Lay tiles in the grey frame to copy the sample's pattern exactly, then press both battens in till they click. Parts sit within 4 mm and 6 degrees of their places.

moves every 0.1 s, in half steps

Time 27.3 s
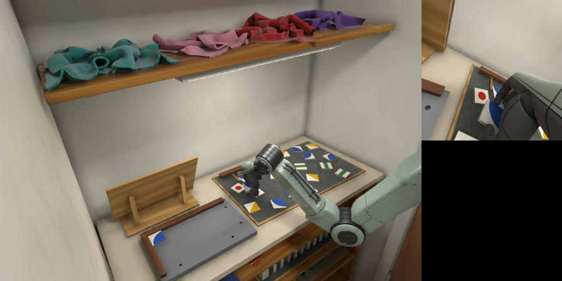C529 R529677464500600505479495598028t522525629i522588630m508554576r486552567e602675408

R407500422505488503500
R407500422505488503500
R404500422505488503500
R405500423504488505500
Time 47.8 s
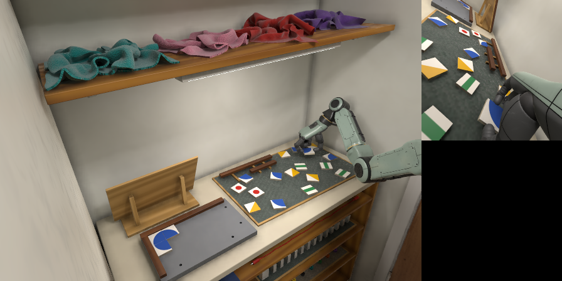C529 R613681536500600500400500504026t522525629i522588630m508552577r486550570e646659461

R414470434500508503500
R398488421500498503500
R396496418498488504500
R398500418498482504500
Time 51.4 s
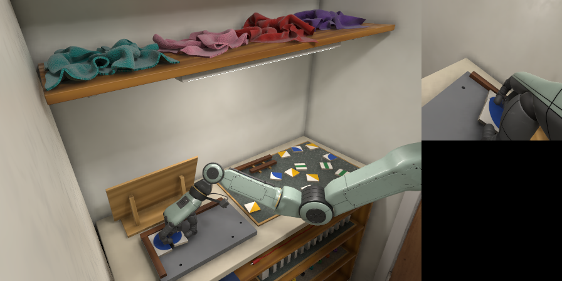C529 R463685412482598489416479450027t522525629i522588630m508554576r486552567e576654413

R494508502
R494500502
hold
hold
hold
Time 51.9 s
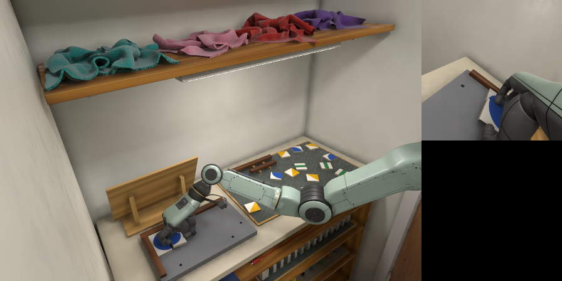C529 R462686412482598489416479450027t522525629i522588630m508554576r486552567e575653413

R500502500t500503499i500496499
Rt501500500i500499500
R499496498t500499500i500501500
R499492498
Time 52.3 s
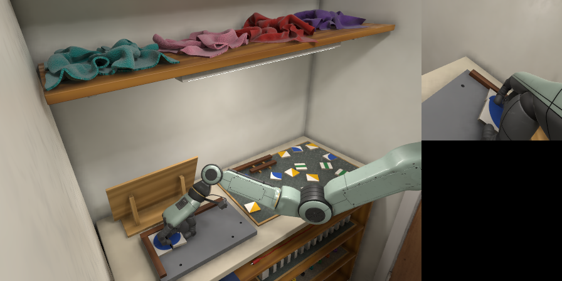C529 R462686412482598489416479450029t522524629i522590631m508554576r486552567e575653413

R500490500t499499500i500501500
R498490501500502500500t499498500i499501501
R492494497t497496505i498504506
R488496492t498496505i499503505m500499506r500498505
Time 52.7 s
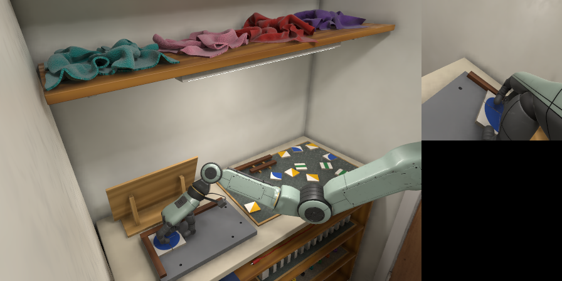C529 R461685412482598489415479451032t521522630i521592633m508554576r486552567e575652413

R492496494t499498504m500499507r500497508
R499490498t498500501i500499500m500500507
R503476500t498500501m500499505r500499505
R507464505t501500501m500499505r500500503
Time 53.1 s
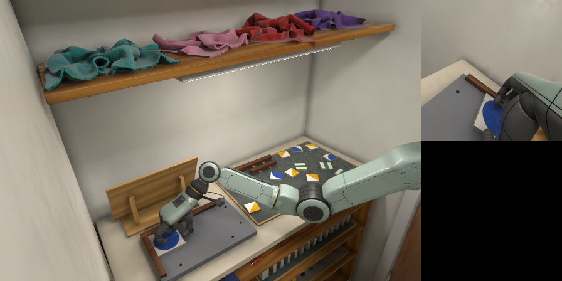C529 R460682411482598489415479451034t518520634i521593636m508553584r486548575e574651412

R531474524502510499500t502500500m500499504r500500503
R558492546502520496500m500500503r500500503
R578500560502526496500m500500502
R587498568502530496500
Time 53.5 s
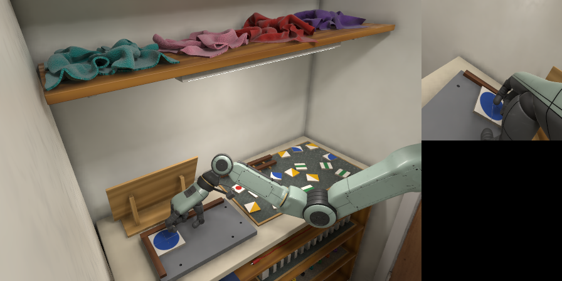C529 R471678420482598493409481462034t520520634i521593636m508552588r486548579e582660413

R594500572500532494500m500500501r500500501
R599500576500534494500
R600500577502536493500
R602500579502536493500
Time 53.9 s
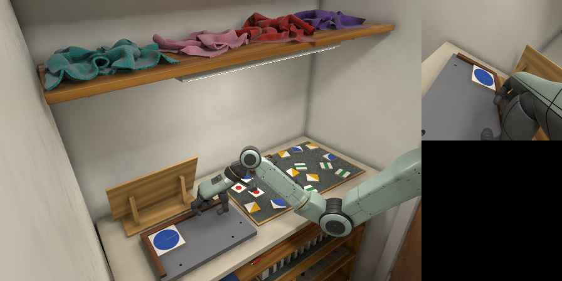C529 R493678436484599498402484487034t520520634i521593636m508552589r486548580e597671414

R600500580501534492500
R600502580499534493500
R600500580499536493500
R602500579501536492500
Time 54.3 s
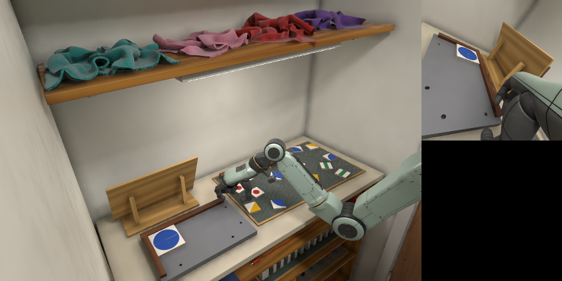C529 R516678453487599501402487513034t520520634i521593636m508552589r486548580e610677416

R600500580501534492500
R600500580499534493500
R600500580499536493500
R600500580499536493500
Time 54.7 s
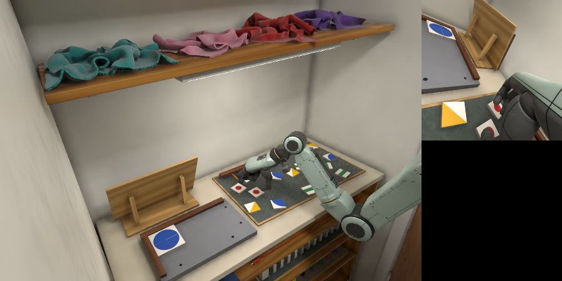C529 R538677470492600503408491539034t520520634i521593636m508552589r486548580e619680417

R600498580498536494500
R600498580498536494500
R600500580498536494500
R602500582498534494500
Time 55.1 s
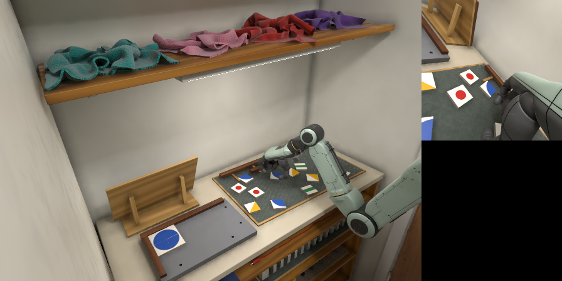C529 R561677487495600502422495563034t520520634i521593636m508552589r486548580e626681421

R600504580498534494500
R597512580498534494500
R580524566498528494500
R552534542499520496500
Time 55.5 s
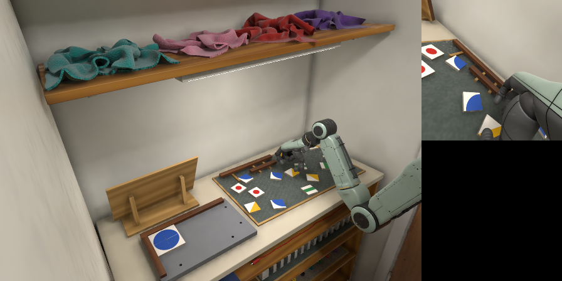C529 R582680503499600500439499579034t520520634i521593636m508552589r486548580e632681425

R527528522
R509514508502504499500
hold
hold
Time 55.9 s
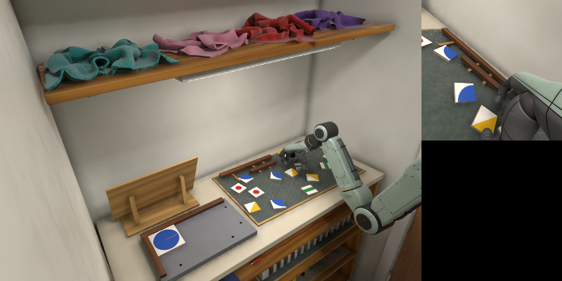C529 R585684506499600500443500582034t520520634i521593636m508552589r486548580e634682423

R500502500
R502520499
R502536499
R500536500
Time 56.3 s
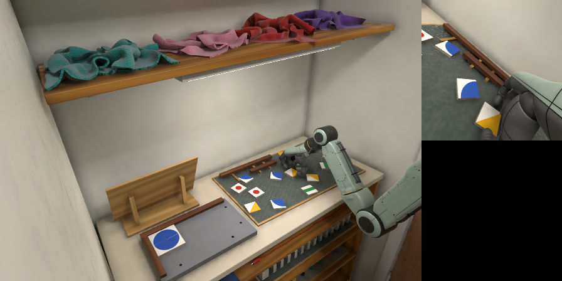C529 R586688505500600500443500582034t520520634i521593636m508552589r486548580e635683421

R500526500
R500512500
R500508500499500498500
hold
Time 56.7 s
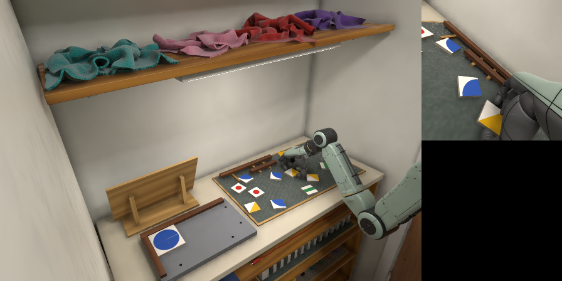C529 R586690505500600500443500582034t520520634i521593635m508552589r486548580e636683420

R500508500t501499501
Rt501501497i500498497
R500512500t502505495i501495495
R500516500t502509495i502491496
R499514498t501510497i501490498
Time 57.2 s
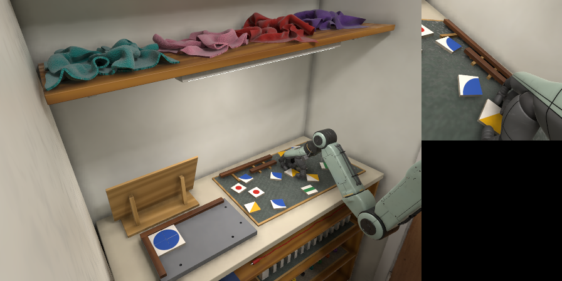C529 R586691506500600500443500582030t521523630i522590631m508552589r486548580e636683419

R500514497t499499502i500498501r500500499
R500514497t499501502i500496500m500500497r500500497
Rt500503502i501494500m500500496r500500496
Rt500503501
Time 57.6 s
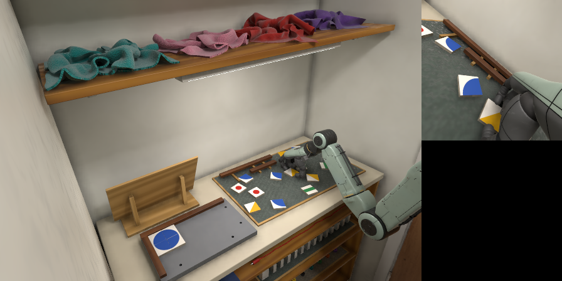C529 R585691506500600501443499582027t522525630i522589631m508552587r486548577e636683419

Rt500506497i501491497m500500496r500500497
R500510497m500500496r500500497
R500502497
R500488497i501492499m500500496r500501497
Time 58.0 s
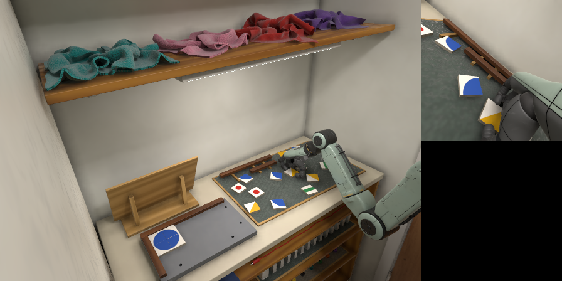C529 R585692506500600500443500582026t522525629i522588630m508552582r486548573e636683419

R500472497
R495446497502496499500m500500496r500501497
R482430489500492500500
R452440465501482502500m500501497r500501497
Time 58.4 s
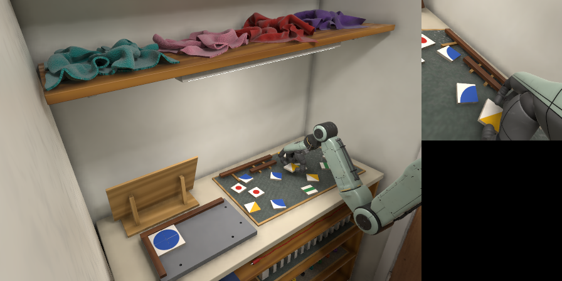C529 R585683505500600500442500581027t522525629i522588630m508552578r486550570e633681424

R419462443503470503500
R402482431504464505500
R402494429504464505500t501506499m500501499r500501499
R403498427501464504500
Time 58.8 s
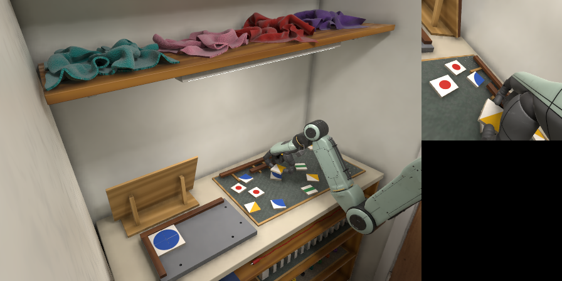C529 R564676491498600503423496564027t522525629i522588630m508554576r486551568e626680423

R403500427501464504500
R402500426502464506500
R404500425501464507500
R404502425501464507500
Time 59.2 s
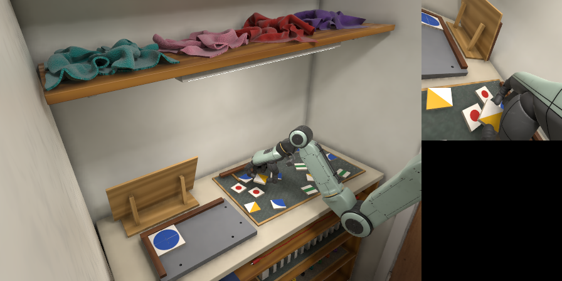C529 R542676475494600504409493540028t522525629i522588630m508554575r486551567e619679420

R406502425500466506500
R406502425500466506500
R405502426499464508500
R403504427499464508500
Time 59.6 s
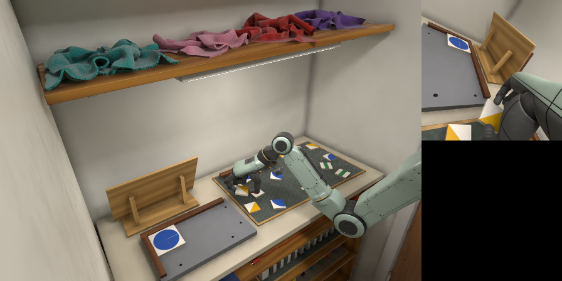C529 R520676458490599502402489514028t522525629i522588630m508554575r486551567e610676418

R400502430498464507500
R400502433500464506500
R398502437498462507500
R395502440498460507500
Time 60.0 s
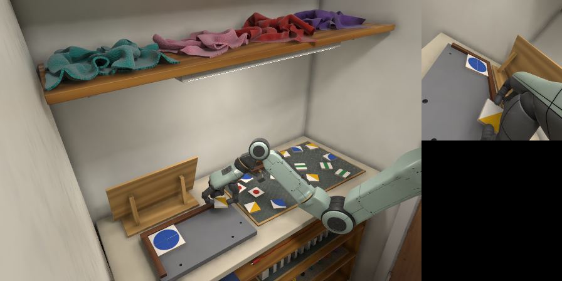C529 R500677445487599499401487490028t522525629i522588630m508554575r486551567e598670418

R395500445498460507500
R406504452498464507500
R417508458498470507500
R429512466497474505500
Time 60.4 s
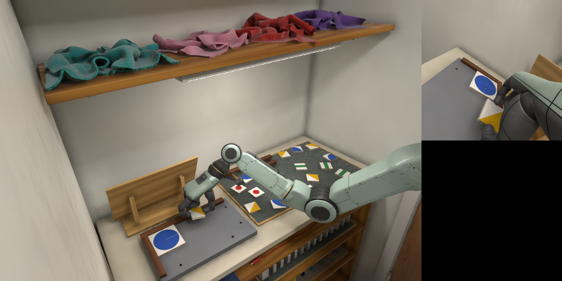C529 R476678433485599493410483460028t522525629i522588630m508554575r486551567e583658420

R445520476497480505500
R464524486498488504500
R485516495
hold
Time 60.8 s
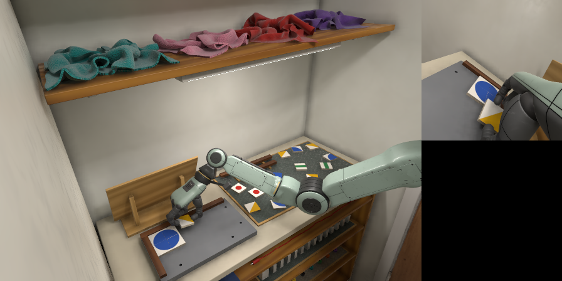C529 R468682429484598490415481451028t522525629i522588630m508554575r486551567e577651421

hold
R500500500
R500504500
R500514500498498501500
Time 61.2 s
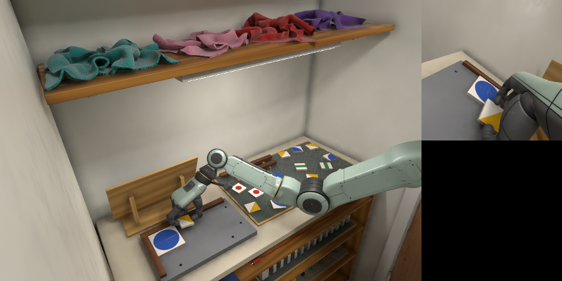C529 R468682429483598490415480451028t522525629i522588630m508554575r486551567e577652421

R498522501
R497520503500498500500
R494512502
R493504501
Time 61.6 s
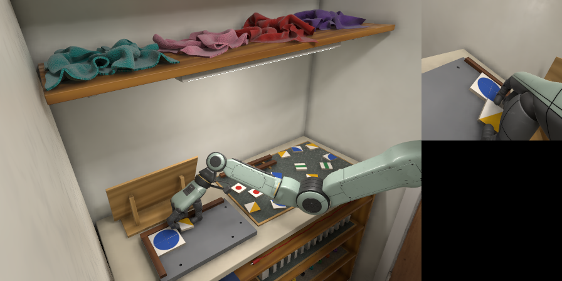C529 R467686429483598489416480450028t522525629i522588630m508554575r486551567e577651421

R494502500
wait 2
R501500502i501494498
Rt500502499i500497499
R500496500t500499500i500500501
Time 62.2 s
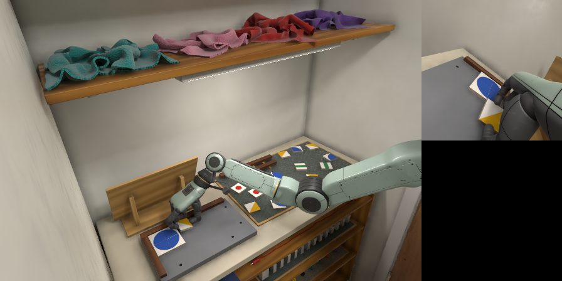C529 R466687429483598489416480450028t522525629i522588630m508554575r486551567e576651421

R500492500i500501500
R500490500498502501500t500499500
R500492500t500499500i500501499
R493494495t499497502i499502502
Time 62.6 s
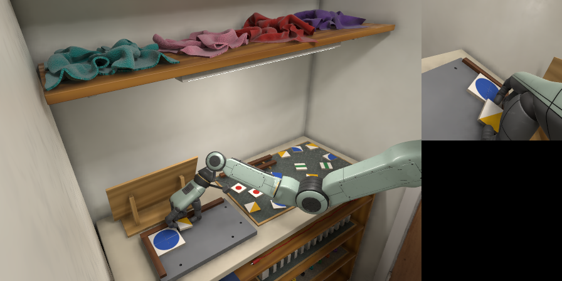C529 R466685429482598489416479451030t522523629i522590631m508554575r486551567e577651421

R488496492t497495505i498504505m500499502r500499502
R490496495t498497505i499503505m500499507r500498506
R497490500
R501476502m500499505r500499504
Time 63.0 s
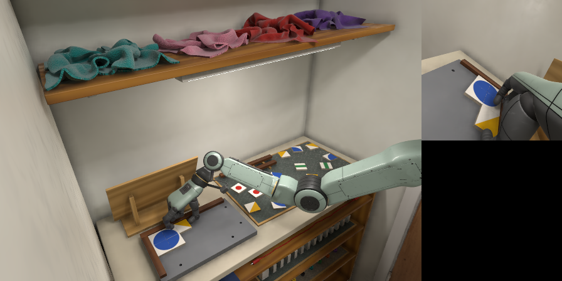C529 R464684428483598489416479451035t520519634i521594636m508553581r486549572e575649421

R507464505501502502500m500499503r500499503
R527472522502514499500m500499505r500499504
R546488542500528497500m500500505r500500504
R558494553502536499500m500500504r500500504
